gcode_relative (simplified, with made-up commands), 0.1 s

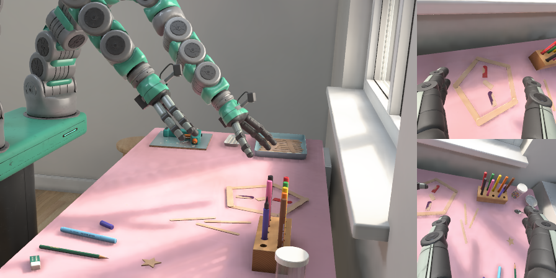R 662 -300 236, 71 -10 -69, 10 -96 25, 126, tips 0 -75 146, 12 74 147, -12 74 147. L 790 -35 135, 69 -23 -69, -25 -97 8, 126, tips 0 75 146, 12 -74 147, -12 -74 147. Camera 956 -1428 545, -21 94 -27, 97 22 3

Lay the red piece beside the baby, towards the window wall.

M2
